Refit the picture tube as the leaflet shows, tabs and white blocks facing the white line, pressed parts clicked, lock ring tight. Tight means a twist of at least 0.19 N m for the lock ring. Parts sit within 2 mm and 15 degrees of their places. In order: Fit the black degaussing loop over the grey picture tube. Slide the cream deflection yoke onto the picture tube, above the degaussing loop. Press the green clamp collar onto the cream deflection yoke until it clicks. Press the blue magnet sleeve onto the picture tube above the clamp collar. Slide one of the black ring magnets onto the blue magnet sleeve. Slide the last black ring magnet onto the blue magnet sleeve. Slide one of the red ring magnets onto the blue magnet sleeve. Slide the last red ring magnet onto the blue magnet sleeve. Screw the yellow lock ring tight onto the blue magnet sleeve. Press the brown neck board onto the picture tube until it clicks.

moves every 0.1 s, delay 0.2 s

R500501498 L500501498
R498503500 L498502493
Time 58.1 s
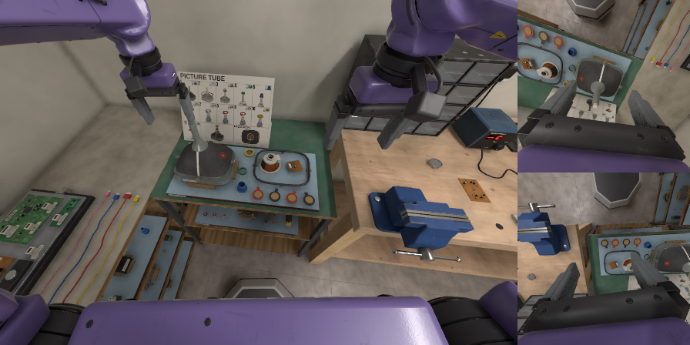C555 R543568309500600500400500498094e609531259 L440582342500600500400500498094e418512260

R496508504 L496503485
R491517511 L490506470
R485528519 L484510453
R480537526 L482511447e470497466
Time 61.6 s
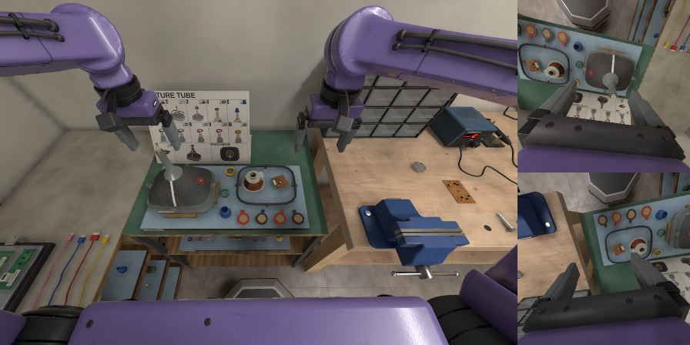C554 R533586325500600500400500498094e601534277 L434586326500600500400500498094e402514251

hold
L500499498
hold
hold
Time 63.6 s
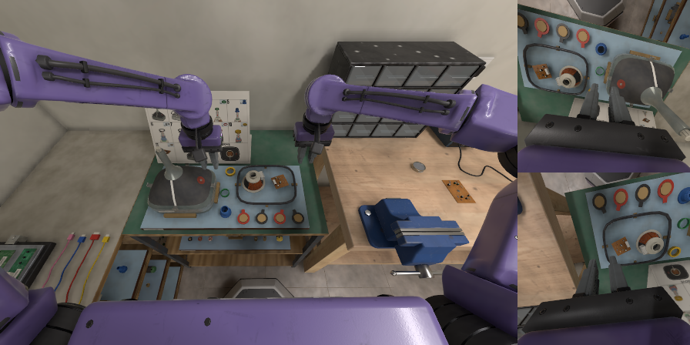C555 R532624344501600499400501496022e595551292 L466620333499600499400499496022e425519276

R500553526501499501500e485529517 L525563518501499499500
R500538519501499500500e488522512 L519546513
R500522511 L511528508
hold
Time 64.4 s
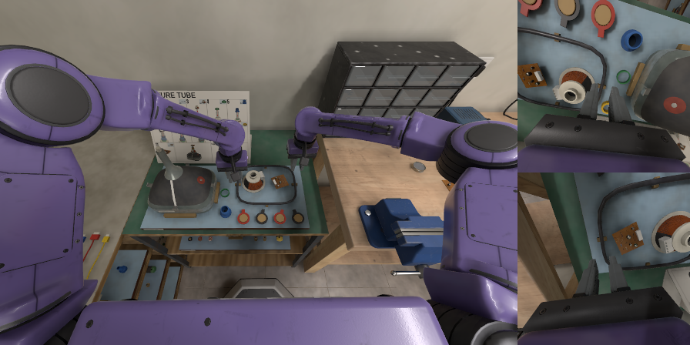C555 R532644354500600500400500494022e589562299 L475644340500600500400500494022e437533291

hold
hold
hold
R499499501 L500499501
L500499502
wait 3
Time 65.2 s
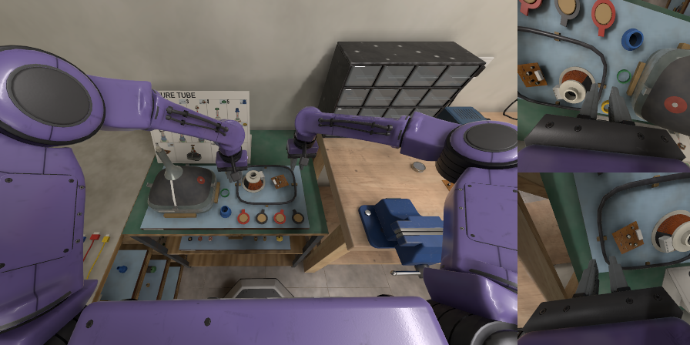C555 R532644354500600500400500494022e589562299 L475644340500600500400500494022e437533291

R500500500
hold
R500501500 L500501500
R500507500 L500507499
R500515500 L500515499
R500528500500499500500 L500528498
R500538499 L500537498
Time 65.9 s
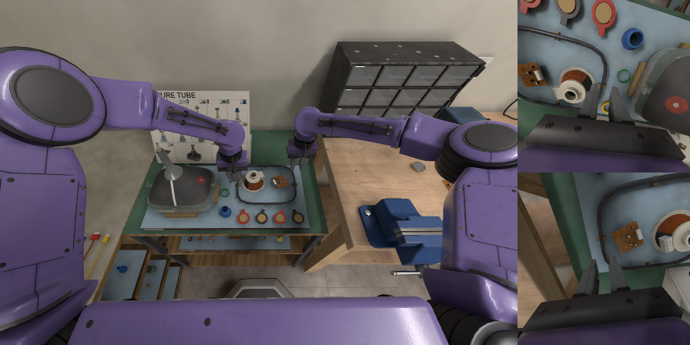C555 R532646355500600500400500494022e589563299 L475646340500600500400500494022e437534292

R500538499e496521505 L499539498
R500533499 L499533499500499500500
R500526500 L500526499
R500520499 L500520499
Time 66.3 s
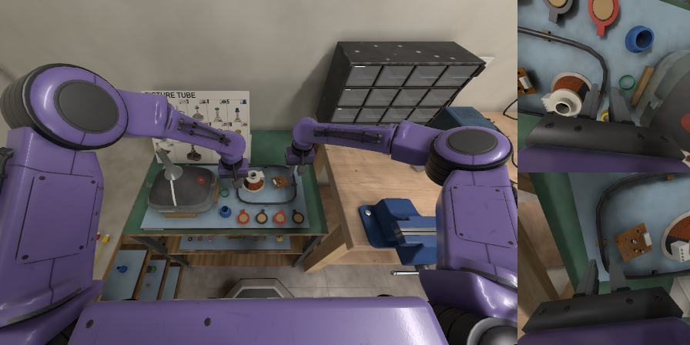C555 R532656354500600500400500494022e588568301 L475656340500600500400500494022e440540295

R500513500 L500513499
R500507500
hold
hold
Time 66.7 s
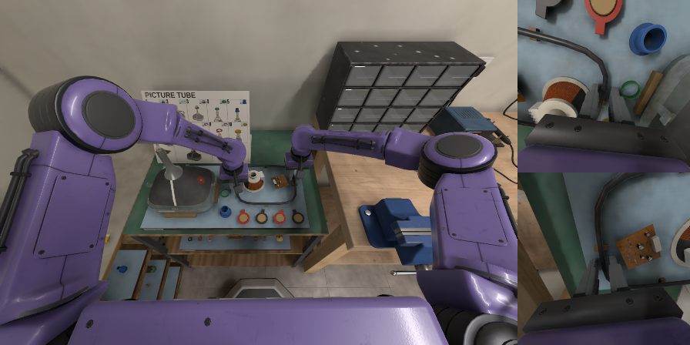C555 R532661354500600500400500494022e587571301 L475661340500600500400500493022e441543297

hold
R500500500500500500478 L500500499500500500478
R500500500
hold
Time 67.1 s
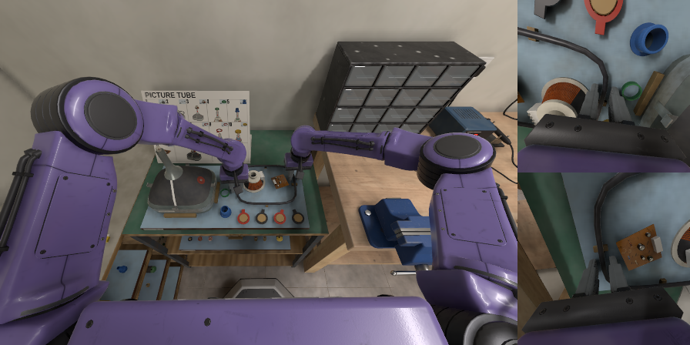C555 R532662354500600500400500494009e587571302 L475662340500600500400500493008e441543297

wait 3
R500491500 L500492500e494496499
R500480500 L500480500
R500459500e508480494 L500459501
R499440499e509472492 L498440500
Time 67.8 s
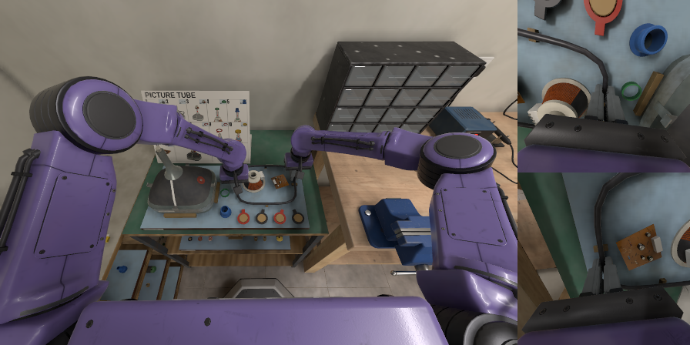C555 R532659354500600500400500493009e587570301 L475659339500600500400500494008e440542296

R494425498500500502500e509466490 L494425499500500498500
R486417497500500504500e505464490 L486417498500500496500
R475416496499500508500e501466491 L475416496500500492500
R464417496499500511500e497470492 L465417495500500489500
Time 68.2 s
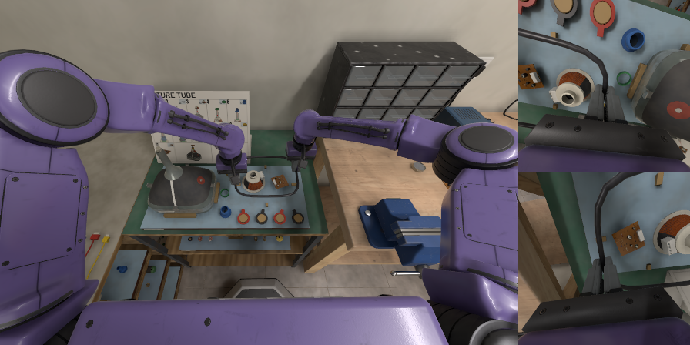C555 R531641354499600500400499494009e589561299 L474641339501600501400501494008e434531289

R456420494499500513500e492473495 L457420494500499486500
R451422494499500514500e488476497 L452422493500499485500
R448423493499500516500e486478498 L449424493500499485500
R446425493498500517500e483480499 L447426493501499484500
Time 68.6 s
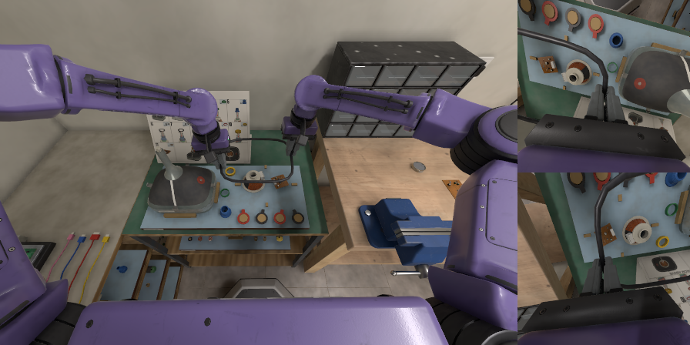C555 R520616353488599500401488494009e588552297 L463616338513599501401513494008e414522276

R439432492498500518500e480484501 L441433492501499482500
R431442491498500520500e476490505 L433443491501499480500
R422458490498500523500e476499508 L424459490501499477500
R414474490498501526500e476508511 L417474490501498474500
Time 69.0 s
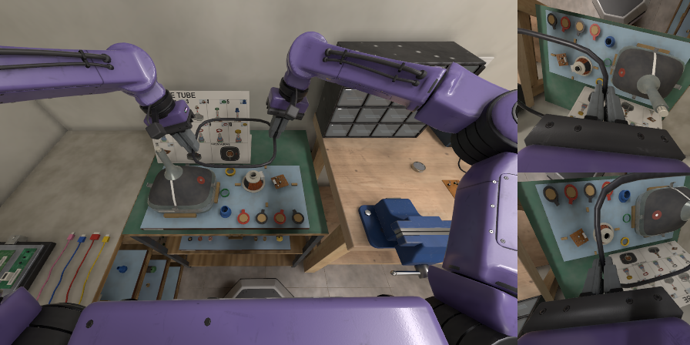C555 R502595350471596498405471493009e582546297 L446595336530595502405530495008e394523261

R410486489498501528500e475516514 L413487489501498472500e437562460
R408495489498502529500e474522515 L412497489500498472500e442577467
R412508489498501529500e476530516 L417511490501499472500e450589475
R419522490498501528500e478538517 L424526491501499474500e463589482
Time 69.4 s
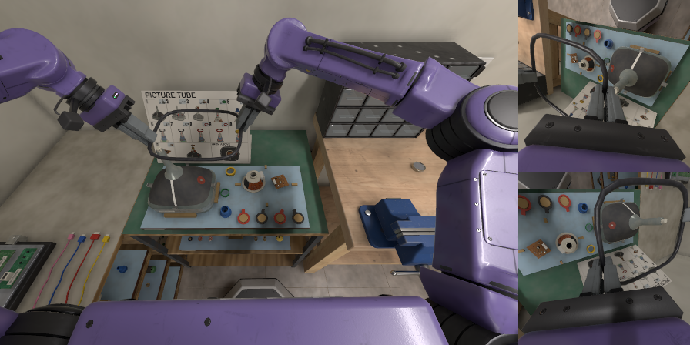C555 R477589347447585496415447494009e574549301 L421588333555584503416555496008e375539248

R437541492499500522500e482542515 L440546493501499481500e475576487
R455557494499500514500e485542512 L458561494500498488500e486555491
R475568496e490540509 L477571496e493535495
R488574497e493540507 L490576497e497520499
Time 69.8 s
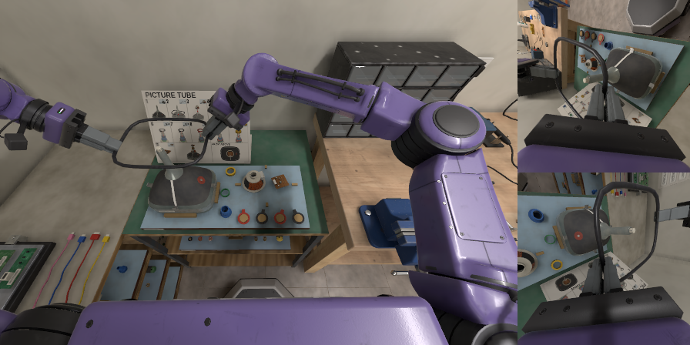C555 R456598345429570496430429495009e568560305 L401598330572569504431572497008e365563244

R495577498e496541506 L497577499e500510505
R498578499 L499578499e501506511
R498573499 L500573500
R499567499 L500566500
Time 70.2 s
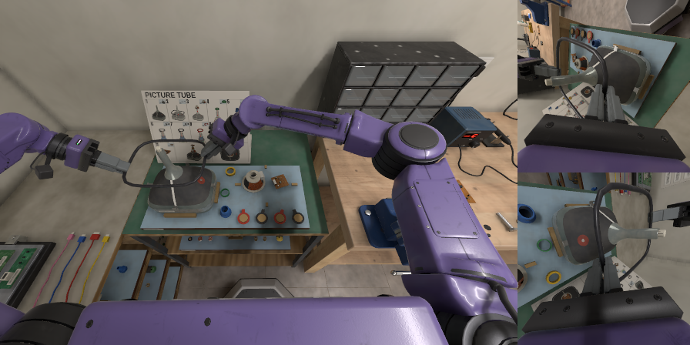C555 R453623344427568495432427495009e566572307 L398624330574568504432574496008e364568245

R499556498 L500555499
R499547498 L500546499
R499537498 L501535500
R499527499 L501526500
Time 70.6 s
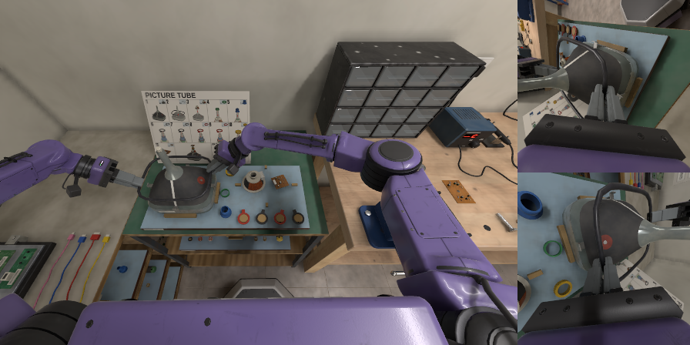C555 R453640344427568495432427495009e564582307 L398641329574568504433574496008e366568251

R499517499 L501516500
hold
R499504499
hold
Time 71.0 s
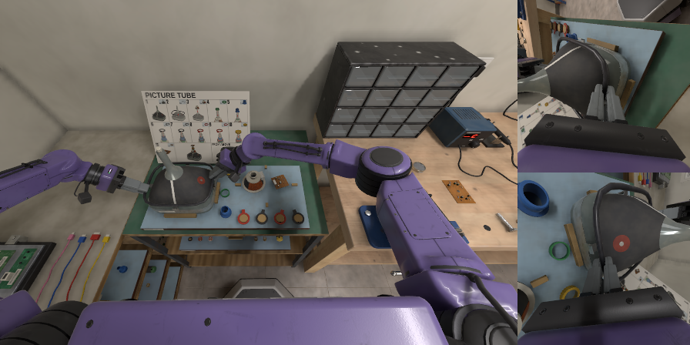C555 R453646344427568495432427495009e563585306 L398646329573568504432573496008e366569253

hold
R499502500 L500502501
R498504499500501500500 L499503501500500500500
R498505499 L499505501
R499506499e500507499 L500505501
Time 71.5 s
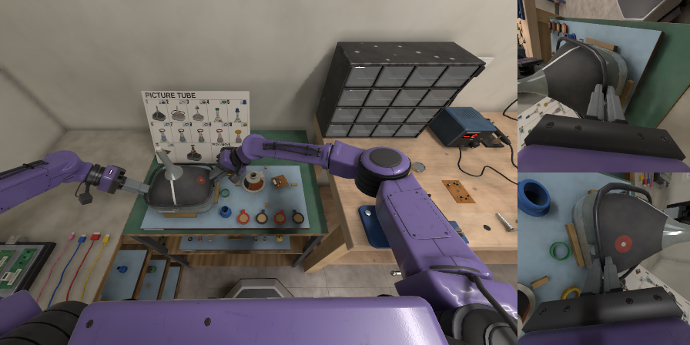C555 R453646344427568495432427495009e563585307 L398646329573568504432573496008e366569254

R499506500 L501506501
R500506500 L501506501
R500505500
hold
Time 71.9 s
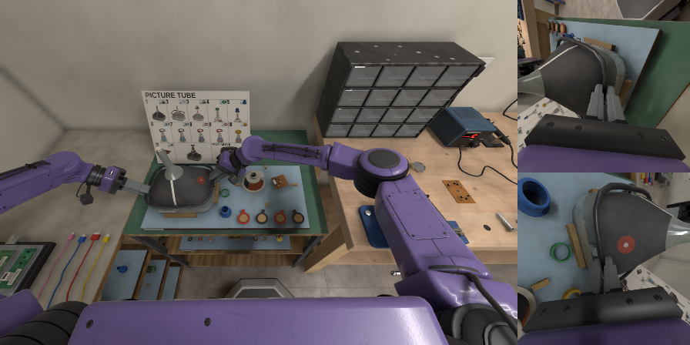C555 R453648344427568495432427496009e563587306 L397648330573568504432573496008e367569255

R499502499 L501502500
R499501500 L501501500
hold
hold
hold
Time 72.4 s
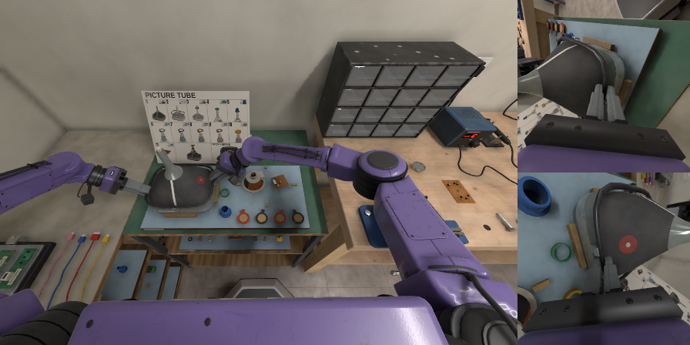C555 R453648344427568495432427496009e563587306 L397648330573568504432573496008e367569256

R499501499
hold
L501501499
R499501499500500500510 L501501499500499500510
R499501499500500500508 L501501499500499500508
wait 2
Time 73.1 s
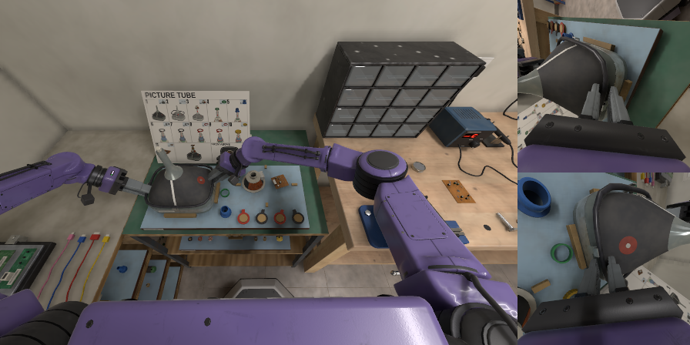C555 R452648344427568495432427496017e563587306 L398648329573568504432573496016e367569255

L499500500
R502499500 L498498500
R504497500 L496496500
R506495501 L495495500
R506493501 L494494500
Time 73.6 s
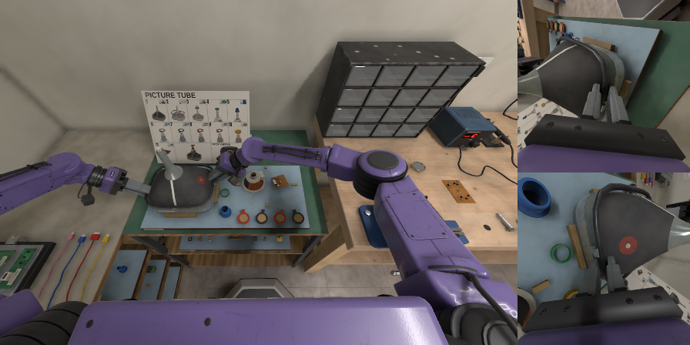C555 R453648344427568495432427496017e563587306 L397648329573568504432573496016e367569255

R505495500
L497497500
hold
hold
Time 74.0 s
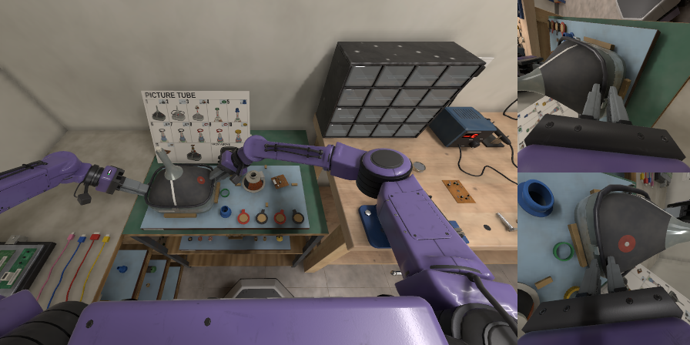C555 R454646344427568495432427496017e565586306 L396646329573568504432573496016e367569254

hold
R505493500 L496493500
R512486500 L491484499500500501531
R525471498501500498500 L486467499500500505500
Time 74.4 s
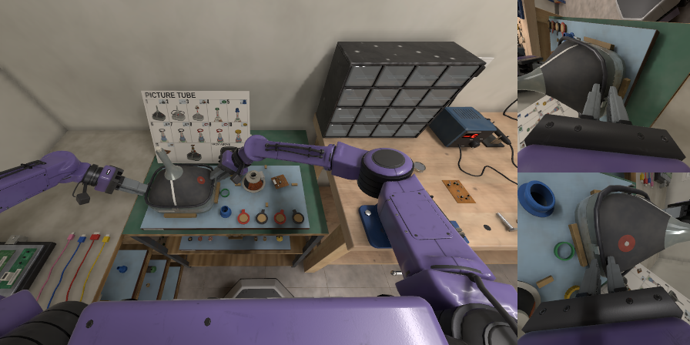C555 R455646344427568495432427496017e565586306 L395646329573568504432573496016e367569254

R537459493501500496500 L486449498500501511500
R549449485501500493500e547455491 L494433499499501519500e494495480
R556445477500500491500 L505423499498501527500e496490475
R561444470500500488500 L515418499498500534500e500482487
